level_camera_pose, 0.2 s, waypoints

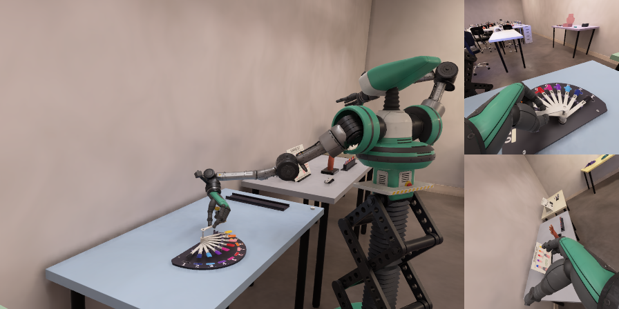R 596 133 2152, -77 34 54, 60 12 79, 96, tips 15 -12 123, 21 106 124, 4 106 125, -13 107 122, -28 104 102. L -53 591 1489, -28 83 -48, -81 7 58, 0, tips 15 -36 125, 16 -58 126, 7 -44 69, -10 -41 61, -22 -40 56. Base. Camera 677, 1 20 98, 100 -4 0
R649533788423534554560512579096t500500500i500500500m500500500r500500500l500500500 L487648622472583452419507558000t500500500i500500500m500500500r500500500l500500500 B500500500

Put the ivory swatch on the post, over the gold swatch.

L486649622473584452418506557000t501496498i501505499m500500501
